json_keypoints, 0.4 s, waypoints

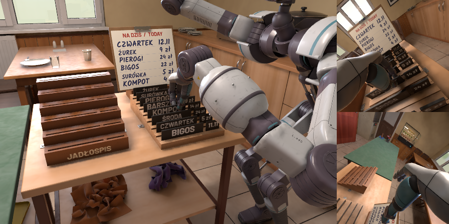R 722 -221 511, 0 0 -100, 100 0 0, 119, tips 21 -14 152, 30 130 154, 6 130 155. L 583 -1 78, 2 -15 -99, -11 98 -15, 2, tips 21 -46 154, 34 -69 155, 9 -69 155. Base. Camera 889 829 454, -28 -86 -42, -95 30 1
{"right": {"points": [722.3, -220.6, 630.7, 652.9, -220.6, 510.7, 791.9, -220.6, 510.7], "thumb": [21.3, -13.6, 151.9], "index": [30.0, 129.6, 153.6], "middle": [5.7, 130.3, 154.5]}, "left": {"points": [581.2, 16.6, 196.9, 582.2, 9.6, 76.6, 584.6, -12.4, 79.9], "thumb": [21.5, -46.1, 153.8], "index": [33.6, -68.8, 154.9], "middle": [9.2, -68.9, 154.7]}, "base": [0.0, 0.0, 0.000]}

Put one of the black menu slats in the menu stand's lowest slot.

{"right": {"points": [722.5, -220.7, 630.5, 653.1, -220.7, 510.5, 792.1, -220.7, 510.6], "thumb": [21.2, -13.5, 151.9]}, "left": {"points": [581.4, 16.7, 200.0, 582.4, 8.8, 79.8, 584.7, -11.4, 82.9], "thumb": [24.5, -70.6, 144.2], "index": [31.3, -57.7, 149.7], "middle": [8.0, -59.4, 149.1]}}
